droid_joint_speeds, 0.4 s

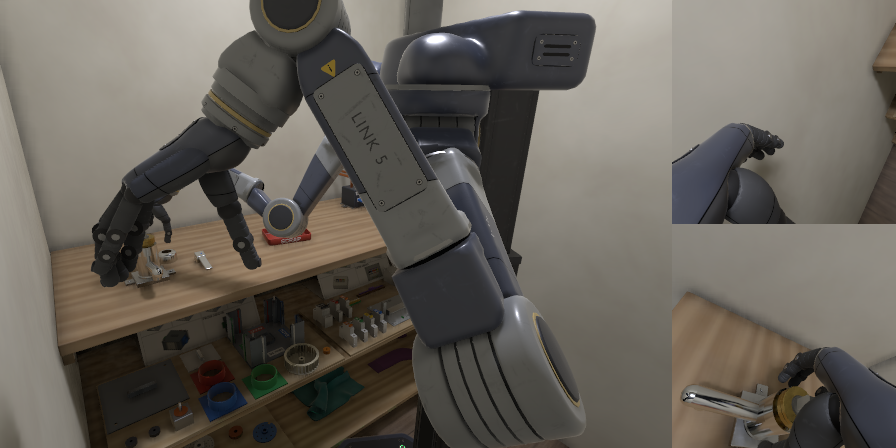R joints -9 43 34 76 -2 -82 -36, 619 -258 118, 0 -1 -100, 98 21 0, 66, tips 15 6 124, 24 87 125, 7 88 125, -10 40 66, -21 40 58. L joints -101 -66 141 125 74 -112 23, 361 340 325, 0 0 -100, -100 0 0, 96, tips 15 12 123, 21 -106 124, 4 -106 125, -13 -107 122, -28 -104 102. Torso joints 656. Base. Camera 263 684 480, -12 -94 -33, -99 12 1

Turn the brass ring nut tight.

[0.28, 0.27, -0.09, -0.50, 0.22, -0.06, -0.57, 0.32, -0.003, -0.001, 0.000, -0.001, -0.003, -0.001, 0.001, -0.004, -0.001, 0.000, 0.000, 0.000, 0.000, 0.000, 0.000, 0.02, 0.02, 0.01, 0.00, 0.01, 0.00, -0.03, 0.00, 0.000, 0.000, 0.000, 0.000, 0.000, 0.000, 0.000, 0.000, 0.000, 0.000, 0.000, 0.000, 0.000, 0.000, 0.000, 0.000, 0.001, 0.000, 0.000]
